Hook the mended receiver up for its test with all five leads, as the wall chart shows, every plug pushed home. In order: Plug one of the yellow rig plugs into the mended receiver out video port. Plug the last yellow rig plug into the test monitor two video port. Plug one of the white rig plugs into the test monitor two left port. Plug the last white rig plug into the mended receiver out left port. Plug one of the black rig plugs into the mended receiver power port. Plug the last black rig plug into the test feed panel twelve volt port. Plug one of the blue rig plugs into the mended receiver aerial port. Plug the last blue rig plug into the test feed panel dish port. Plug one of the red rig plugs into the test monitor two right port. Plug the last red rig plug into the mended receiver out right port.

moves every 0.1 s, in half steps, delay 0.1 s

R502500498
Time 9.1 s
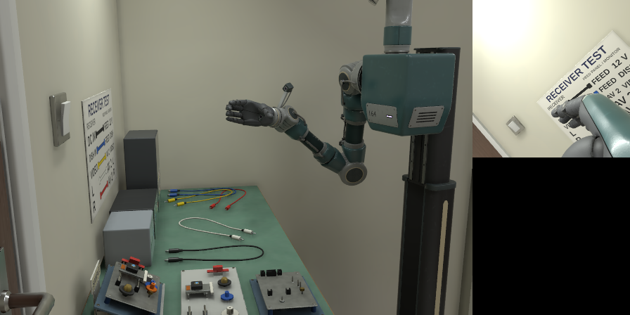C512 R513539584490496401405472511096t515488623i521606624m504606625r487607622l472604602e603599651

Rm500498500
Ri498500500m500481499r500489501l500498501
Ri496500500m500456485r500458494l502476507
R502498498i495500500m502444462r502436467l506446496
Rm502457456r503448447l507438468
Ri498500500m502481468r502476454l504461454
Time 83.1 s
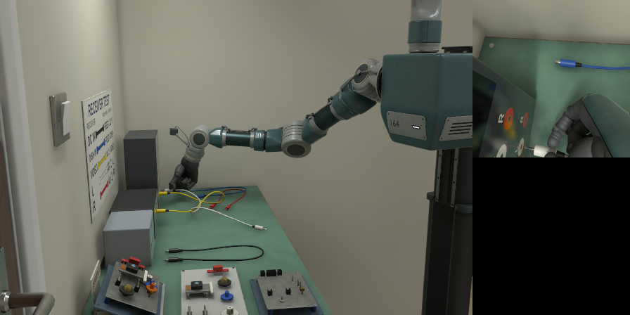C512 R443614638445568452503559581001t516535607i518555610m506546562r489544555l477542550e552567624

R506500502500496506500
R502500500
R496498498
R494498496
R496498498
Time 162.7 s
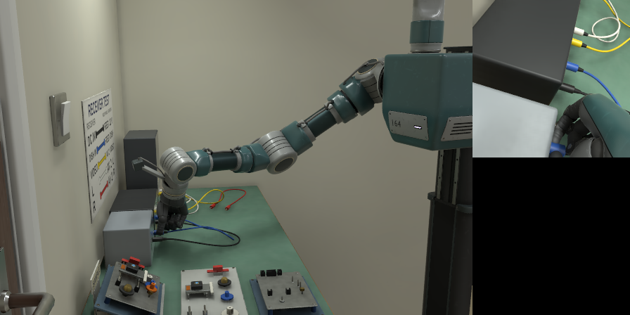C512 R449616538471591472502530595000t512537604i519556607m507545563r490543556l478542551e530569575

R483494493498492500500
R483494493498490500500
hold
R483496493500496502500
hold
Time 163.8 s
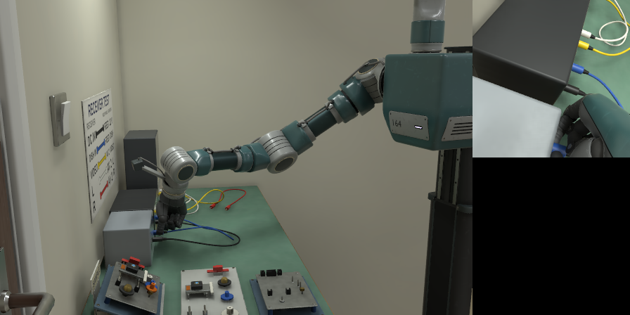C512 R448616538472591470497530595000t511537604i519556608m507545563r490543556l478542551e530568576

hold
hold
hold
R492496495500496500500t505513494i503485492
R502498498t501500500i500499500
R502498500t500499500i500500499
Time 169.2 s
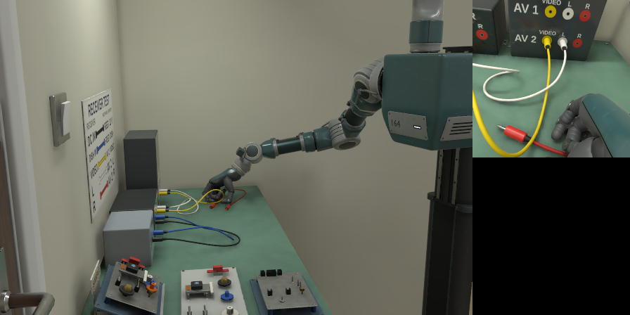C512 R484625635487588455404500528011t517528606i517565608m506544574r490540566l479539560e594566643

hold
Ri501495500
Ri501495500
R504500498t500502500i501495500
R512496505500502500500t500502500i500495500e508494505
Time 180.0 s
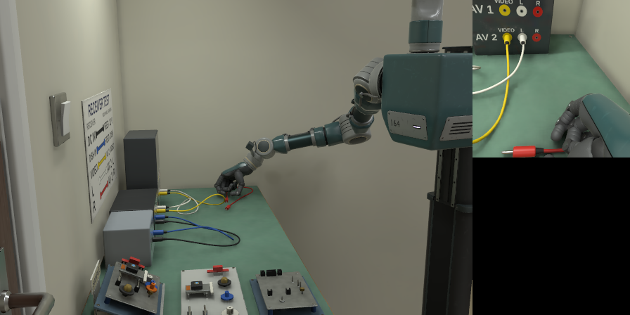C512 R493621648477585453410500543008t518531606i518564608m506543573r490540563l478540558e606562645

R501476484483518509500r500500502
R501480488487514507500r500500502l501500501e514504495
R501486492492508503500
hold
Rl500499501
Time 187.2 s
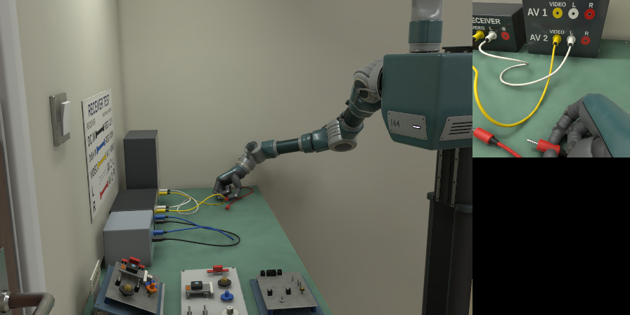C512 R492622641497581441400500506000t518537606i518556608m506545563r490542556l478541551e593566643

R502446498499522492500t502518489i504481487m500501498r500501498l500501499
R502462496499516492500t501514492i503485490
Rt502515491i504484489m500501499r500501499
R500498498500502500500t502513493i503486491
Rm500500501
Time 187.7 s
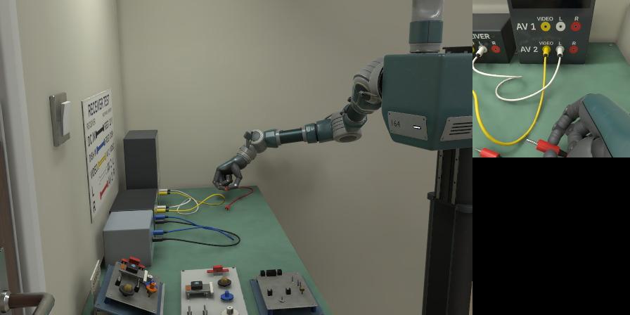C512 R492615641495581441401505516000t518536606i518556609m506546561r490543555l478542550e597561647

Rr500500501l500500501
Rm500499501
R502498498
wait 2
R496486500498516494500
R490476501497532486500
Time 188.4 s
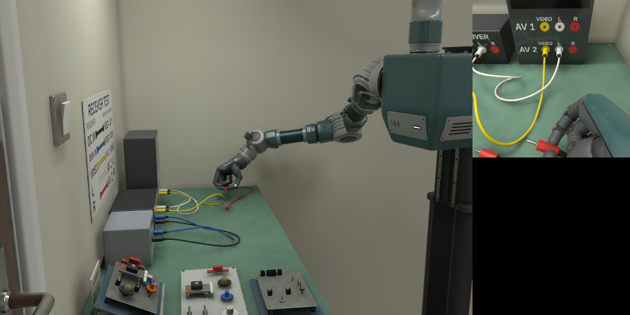C512 R492615641494580441401505516000t518536606i518556609m506545562r490543556l477543551e597561647

R480472500495542482500
R472482502495544482500
R463488505493546483500
R461490507491546483500e461456515
R459492507491546485500
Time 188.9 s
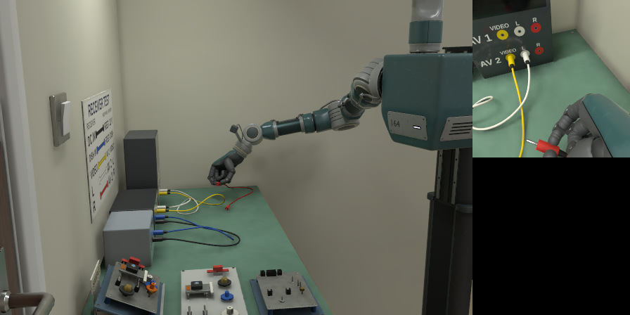C512 R484610643484578440418523552000t518536606i518556609m506545562r490543556l477543551e593549652

R459492507489544485500
R457494507487544487500
R455494506487546487500
R455498506487546487500
R453498506485546489500
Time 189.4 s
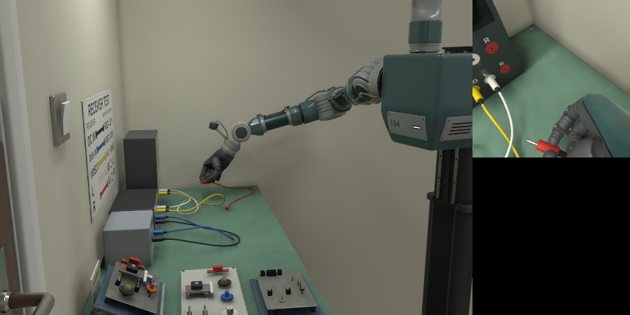C512 R473609645472575440443537573000t518536606i518556609m506545562r490543556l477543551e584543653

R453498508483546491500
R451498508483546493500
R447500508484544495500
R445506506484542495500
R442510501486534497500
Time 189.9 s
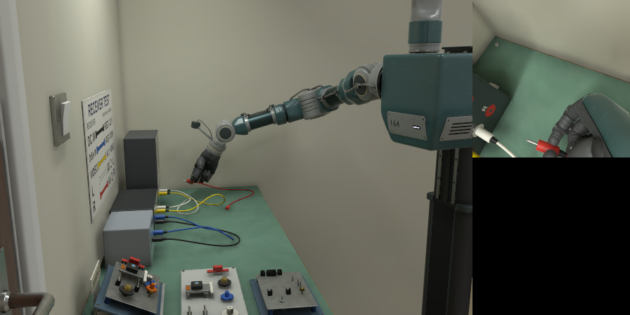C512 R458610647453568444480554582000t518536606i518556609m506545562r490543556l477543551e568544647

R442510495488528499500
R450510494494518500500t501513493l501499500
R464508493496510500500
R482504497
hold
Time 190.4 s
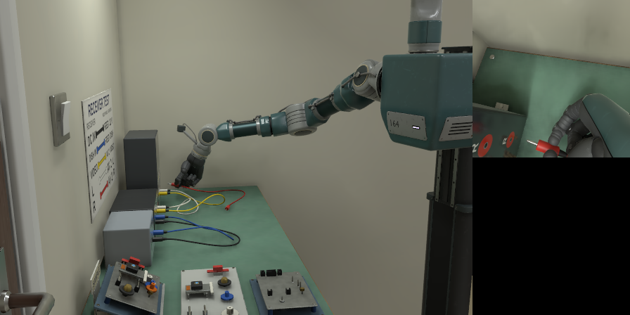C512 R446613647446565446492559580000t518536606i518556609m506545562r490543556l478542551e556554638

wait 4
R504496498
hold
hold
R504496498
hold
hold
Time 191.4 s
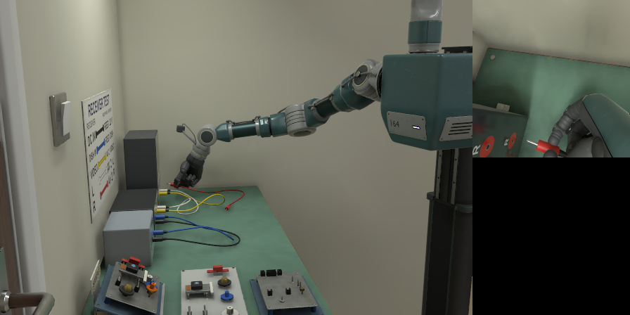C512 R446613647446565446492559580000t518536606i518556609m506545562r490543556l478542551e557554638

R506498498 B501500500
R510498501 B503500500
R516496503 B507500500
R522498506 B510500500
R526498506 B513500500
R529498508 B515500500
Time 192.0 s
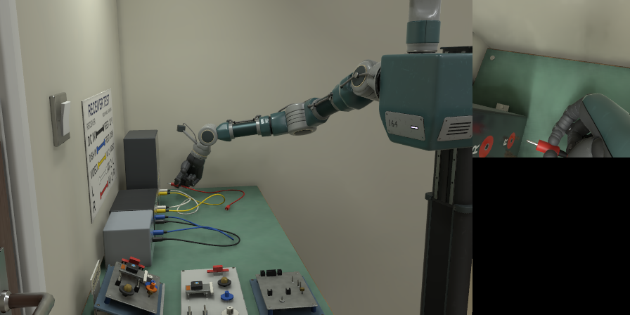C512 R446612647446565447492559580000t518536606i518556609m506545562r490543556l478542551e557553639

R529496508 B515500500
R527496508 B513500500
R524498506 B511500500
R518496503 B508500500
R512498501
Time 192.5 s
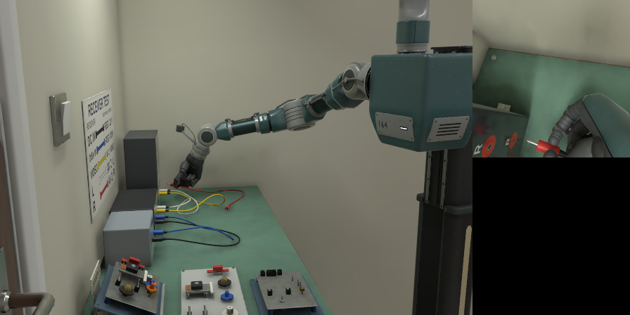C512 R446613647446565447492559580000t517536606i518556609m506545562r490543556l478542551e556549641

hold
hold
hold
hold
hold
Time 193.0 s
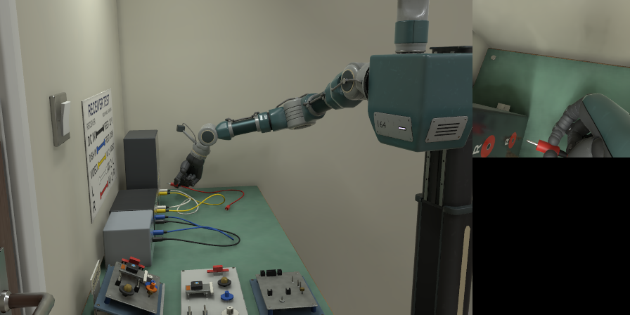C512 R446612647446565447492559580000t517536606i518556609m506545562r490543556l478542551e556549641

hold
hold
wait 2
R498502498496494494500
R494506496491488487500
R489510493489486483500
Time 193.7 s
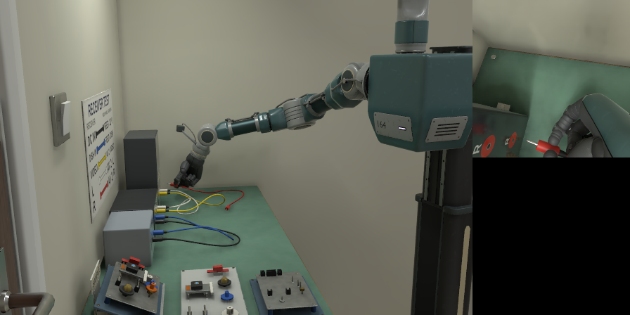C512 R446613647449566444491560579000t517536606i518556609m506545562r490543556l478542551e553551639

R487512493489486483500
R487508493493488487500
R491502493495492494500
R496498496
hold
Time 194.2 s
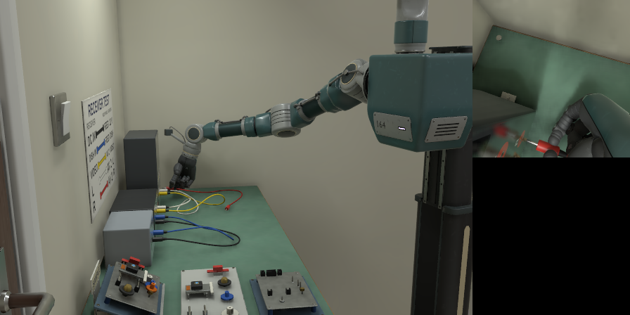C512 R442615645462566435490567573000t517536606i518556609m506545562r490543556l478542551e543553631

hold
hold
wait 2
R506498498
hold
hold
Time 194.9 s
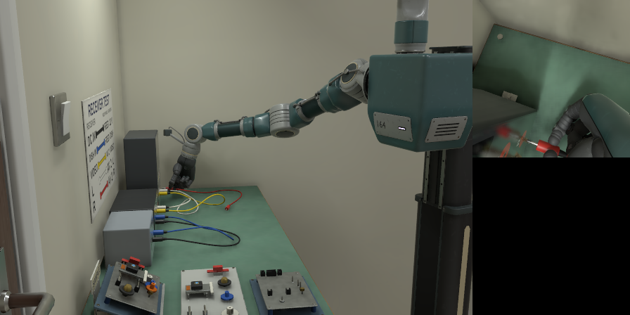C512 R442616645462566435490567574000t517536606i518556609m506545562r490543556l478542551e543553631

R504496498500500500500
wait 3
R502496496
R498496496
R496496496
R494498496
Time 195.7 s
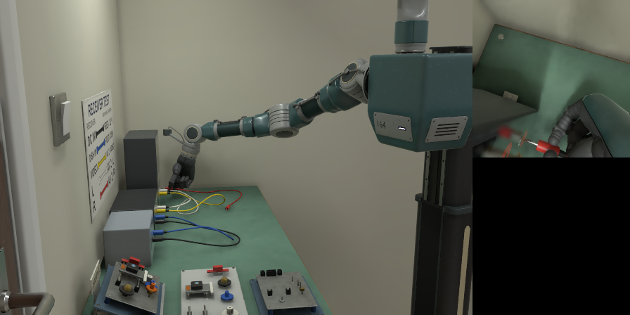C512 R441615645462566435490567574000t517536606i518556609m506545562r490543556l478542551e542553631

R494498496
R494496496
R494492496
R492490495t502514492i503485491
R489490493t503517490i504483488
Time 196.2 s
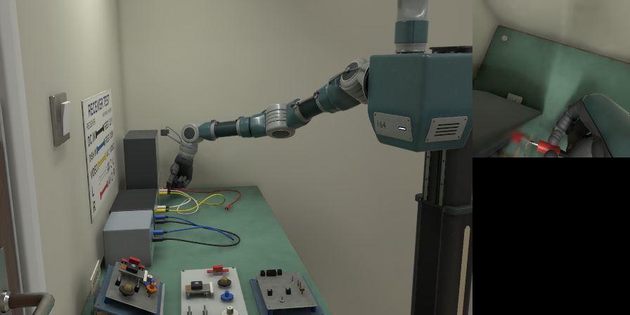C512 R439615645462566435491567574000t517536606i518556609m506545562r490543556l478542551e539553629

R487490493t504519488i505480486
R487492491t504522486i505478483
R485492491t505524484i506476481
R483492491t506525482i507474479
Ri507474478
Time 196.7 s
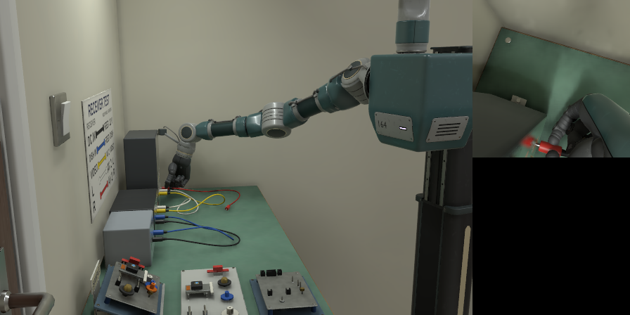C512 R437615645463566435491567574000t515537606i518557609m506545562r490543556l478542551e535552626

R487492491500500502500t507525482
hold
hold
hold
R489492489
R489490487
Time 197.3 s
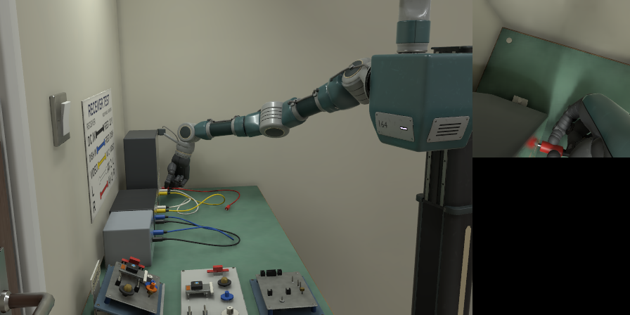C512 R437615645463567435492567574000t514538605i518557609m506545562r490543556l478542551e534551624

R487490487
R483490485
R481490484
R481490484
R485490487
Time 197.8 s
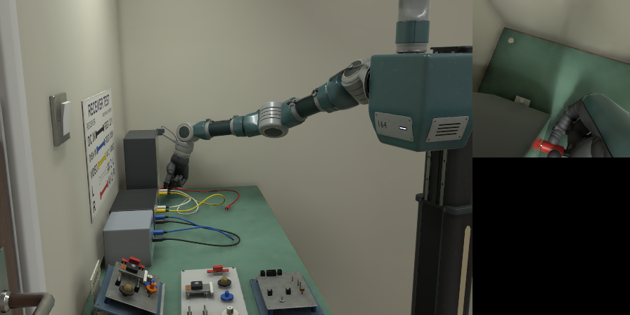C512 R436614644463567436492567574000t513538605i518557610m506545562r490543556l478542551e533551623

hold
hold
R487490485
hold
R485490483
R481488482
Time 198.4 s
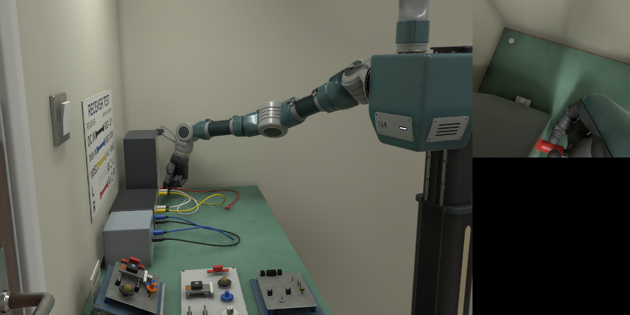C512 R436614644463567436492567574000t513538605i518557610m506545562r490543556l478542551e532551623

R477488482
R476488480
R474488480
R474488480
hold
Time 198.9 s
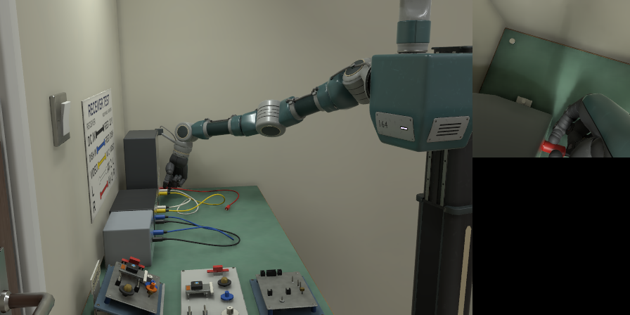C512 R435614644463567436493567574000t512539604i518558610m506545562r490543556l478542551e529549620

hold
hold
R493492491t505513493i503484490
R504496498t500501500i500499500
R506496498t500499500i500501500
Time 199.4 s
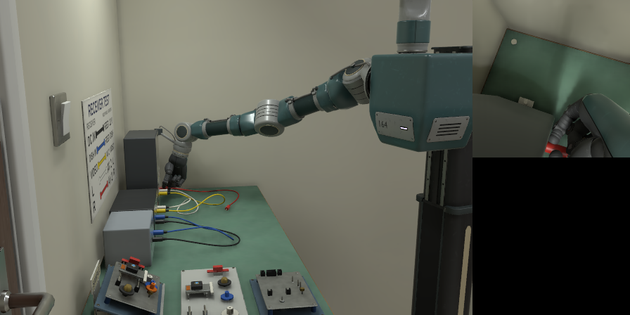C512 R435614644463567436492567574000t512538605i519558610m506545562r490543556l478542551e529550620

R504494496t499498500i499502500
R504492498t500498500i499502500
R504486502t500497500i499503500
R507478513t503495501i500505499m500499504r500499504l500499503
R514470521t504496501i500504498m500498507
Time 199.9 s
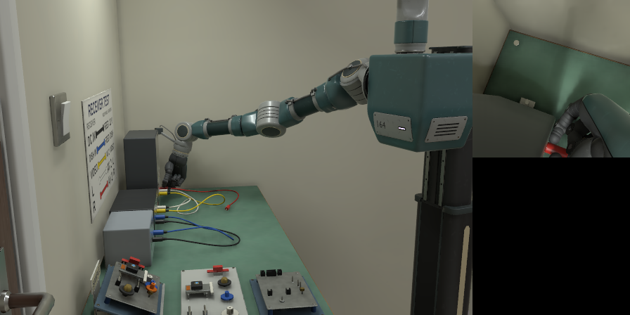C512 R434613645463566435490567574004t512534605i518562609m506545563r490543556l478541551e532550623

R535470519504494502500t505497501i500502498m500499509r500498507l501498506e543494544
R554474506510490505500i500499499m500499507l500499504
R564478499511484507500m500500505r500500503l500500503
R563480495509482507500t501500501r500500502l500500502
R559482495510480505500m500501502r500500502
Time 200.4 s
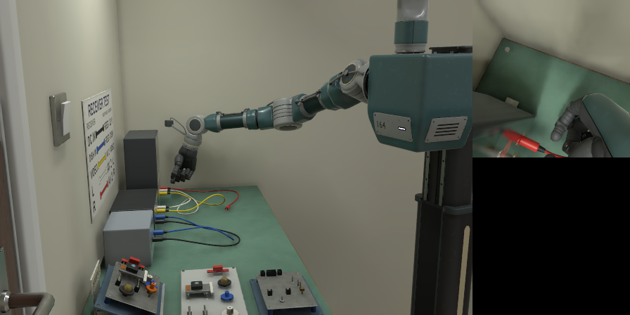C512 R446607648466569437481561577006t517532606i518563608m506543573r490541563l478540557e549547639

R559484493510480505500
R555486492510480505500r500500502l501500501
R549492492508480505500r500499501
R543496489508480505500
R541498489506480502500l500500501e535490513
